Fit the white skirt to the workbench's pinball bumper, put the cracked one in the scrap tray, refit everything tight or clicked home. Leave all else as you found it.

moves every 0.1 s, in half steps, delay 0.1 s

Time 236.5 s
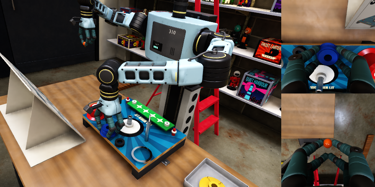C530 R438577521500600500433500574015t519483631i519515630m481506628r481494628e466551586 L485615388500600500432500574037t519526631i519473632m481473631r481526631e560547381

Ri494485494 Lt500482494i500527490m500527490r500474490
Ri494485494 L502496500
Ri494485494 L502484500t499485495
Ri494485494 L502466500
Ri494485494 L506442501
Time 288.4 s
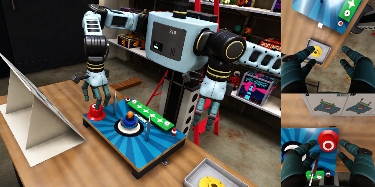C530 R469602412500600500432500573053t519465631i519535631m481534631r481465631e456537487 L559582371500600501539500592063t519540631i519460631m481460631r481540631e631545391

R499548504
R499550504
R499538504
R501522504t500505500i500495500m500495500r500505500
R502508502
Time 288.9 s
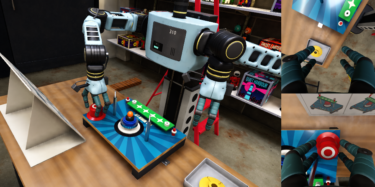C530 R469611412500600501432500573053t519465631i519535631m481534631r481465631e456541487 L559582371500600501539500592063t519540631i519460631m481460631r481540631e631545391

Rt500505500i500495500r500505500
Rt500505500i500495500m500495500r500505500
Rt500505500i500495500m500495500r500505500
Rt500505500i500495500r500505500
Rt500505500i500495500m500495500r500505500
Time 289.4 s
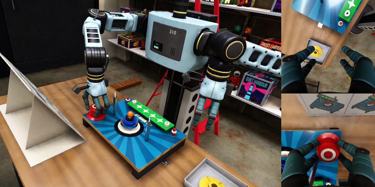C530 R469612412500600500432500573039t519473631i519528631m481528631r481472631e456541486 L559582371500600501539500592063t519540631i519460631m481460631r481540631e631545391

Rt500501500i500499500m500499500r500501500
Rt500509497i500485496m500485496r500515496
Rt500519493i500470489m500470489r500529489
R499496504t500526489i500461481m500461481r500539481
R499482504
R499460504
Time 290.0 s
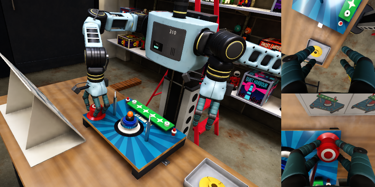C530 R469612412500600500432500573030t519477630i519523631m481524631r481476630e456541487 L559582371500600501539500592063t519540631i519460631m481460631r481540631e631545391

R502422502t500522491r500535482
R502392502
R510374499
R523374493
R551390481
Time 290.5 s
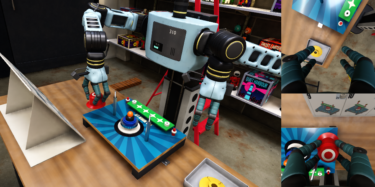C530 R469596412500600500432500573028t519478629i519523630m481523630r481477630e456534488 L559582371500600501539500592063t519540631i519460631m481460631r481540631e631545391

R581414469e556460457
R602456459e568476445
R613494455
R611536457
R602562461
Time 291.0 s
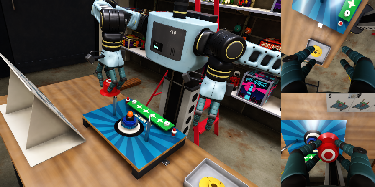C530 R486580405500600501432500573028t519478629i519523630m481523630r481477630e467527480 L559582371500600501539500592063t519540631i519460631m481460631r481540631e631545391

R583568469
R563558478
R536534489
R517516496
hold
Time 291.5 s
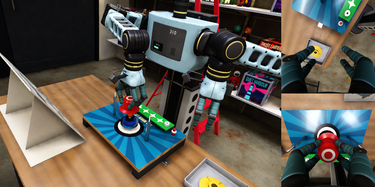C530 R503592398500600501432499573028t519478629i519523630m481523630r481477630e479533471 L559582371500600501539500592063t519540631i519460631m481460631r481540631e630545391

hold
hold
R499516504500502500500
R501532504502502500500
R501548504504500499500
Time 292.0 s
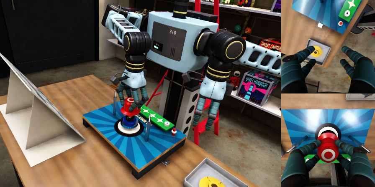C530 R503593398500600500432500574028t519478629i519523630m481523630r481477630e479533471 L559582371500600501539500592063t519540631i519460631m481460631r481540631e630545391

R502550502506500499500
R500546502
R499536504
R499528504
R499524504
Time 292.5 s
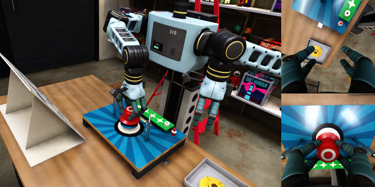C530 R504603398501600504433498574029t520477630i519523630m481524630r481476630e481539469 L559582371500600501539500592063t519540631i519460631m481460631r481540631e630545391

R502520502
R502518502
hold
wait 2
R502506502
R502496502
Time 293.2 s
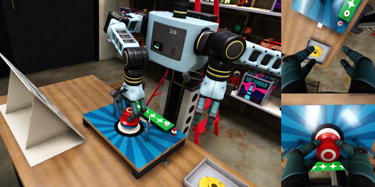C530 R503604398500600503433498574030t520477629i519524631m481524630r481476630e481540469 L559582371500600500539500592063t519540631i519460631m481460631r481540631e630545391

R502494502
R501494504
hold
hold
hold
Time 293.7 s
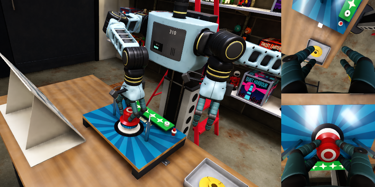C530 R503604398501600503433498574030t520477629i519524631m481524631r481476630e480539469 L559582371500600501539499592063t519540631i519460631m481460631r481540631e630545391

R501496504
R501498504t499518494i500471488m500471488r500529488
Rt500506498i500490497m500490497r500510497
Rt500499500i500501500m500501500r500499500
Rt500497500i500503500m500503500r500497500
Rt500495500i500504500m500504500r500495500
Rt499490501i500509500m500509500r500490500
Rt499489501i500510500m500509500
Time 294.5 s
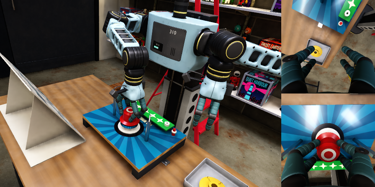C530 R504604398501600504433498574038t520474630i519528631m481528631r481473631e480539469 L559582371500600501539500592063t519540631i519460631m481460631r481540631e630545391

R500500502t499494501i500506500m500506500r500494500
Ri500502500m500502500r500498500
hold
R499498504 L497500506
R501490504 L487506520500504500500
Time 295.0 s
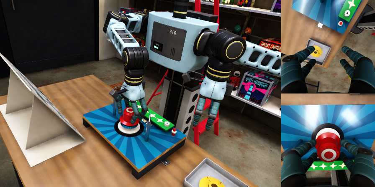C530 R503604398501600504433498574054t519465631i519536631m481535631r481465631e481539469 L559582371500600501539500592063t519540631i519460631m481460631r481540631e630545391

R499478504 L472514541500510500500
R499460506 L450526568500518500500
R492444511500508500500t500505500i500494500m500495500r500505500 L433534590500524500500
R478422527500528502500i500490500 L421540604500528500500
R460408545498554502500t500505500i500495500m500495500 L416544610500528502500e421482459
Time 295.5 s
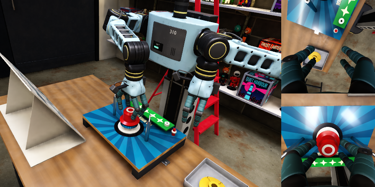C530 R503598398501600504433498574052t519466631i519535631m481535631r481465631e480537470 L552586380500600500547500588063t519540631i519460631m481460631r481540631e626544388

R440412569498584502500t500505500i500495500m500495500r500505500 L416544612500528502500
R426426587498606502500t500505500i500497500m500495500 L416544612500530502500
R414448599500622502500i500497500m500495500r500504500 L416544612502530502500
R409464605500628502500t500503499i500494499m500494499r500505499e424448601 L419544608502530502500
R407474606502632500500t500511497i500482495m500482495r500518496 L433536594502524502500
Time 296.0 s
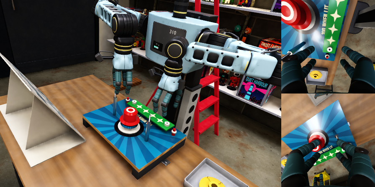C530 R491582411500600500487500599037t519474631i519527631m481527631r481472631e464524483 L534596402501600499564500576063t519540631i519460631m481460631r481540631e605540378

R411476603500628500500t499500500i500500501m500499500r500501500 L448528572502518502500
R425480589502610500500i500504501m500504501 L470516544502510502500
R444486569502584500500m500508502r500493502
R466492542502550500500
hold
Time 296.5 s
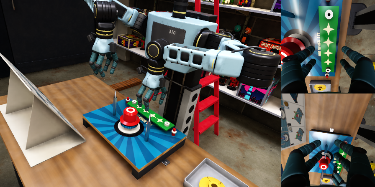C530 R473577431500600499566501575032t518475631i519524631m481524631r481476630e452516505 L523601416500600500573500568063t519540631i519460631m481460631r481540631e588541376

hold
hold
hold
L501512504
L501526504
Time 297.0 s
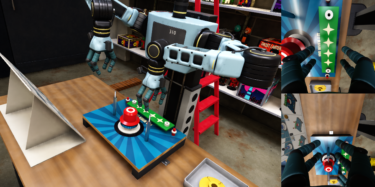C530 R471577433500600500574500568034t518475631i519525631m481525631r481475631e452516507 L523602416500600500573500568063t519540631i519460631m481460631r481540631e588541376

L501542504e494510499
L500548502
L502548500
L502542502
L502530502
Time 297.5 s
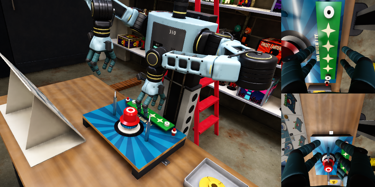C530 R471577433500600500574500568034t518475631i519525631m481525631r481475631e452516507 L523610416500600500573500568063t519540631i519460631m481460631r481540631e587543376

L502518502t500495500i500505500m500505500r500495500
hold
Lt500495500i500505500m500505500r500495500
Lt500495500i500505500m500505500r500495500
Lt500495500i500505500m500505500r500495500
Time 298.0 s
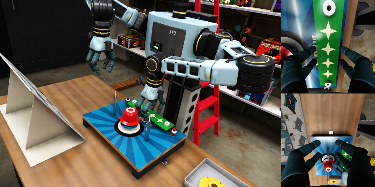C530 R471577433500600500574500568034t518475631i519525631m481525631r481475631e452516507 L523614416500600500573500568055t519535631i519464631m481464631r481536631e586545375

Lt500495500i500505500m500505500r500495500
Lt500500499i500501500m500501500r500495500
Lt500495499i500508499m500508499r500493499
L500500502t500485496i500523494m500522494r500479495
Lt500477494i500535488m500535488r500467489
L500496502t500476493i500537486m500537486r500464487
L502484502t500476493
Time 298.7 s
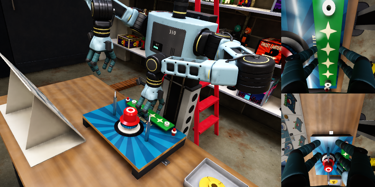C530 R471577433500600500574500568034t518475631i519525631m481525631r481475631e452516507 L523614416500600500573500568046t519531630i519469631m481469631r481531631e586545375

L500468502
L496448497
L489436492
L478434483
L471438476
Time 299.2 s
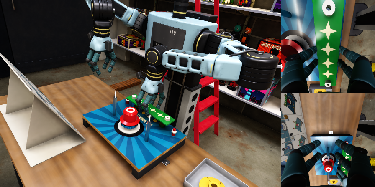C530 R471577433500600500574500568034t518475631i519525631m481525631r481475631e452516507 L522605415500600500573500568046t519530630i519469631m481469631r481530631e587542376

L464442469
L462444467
L462444467
L460444468
L458446466e471474506
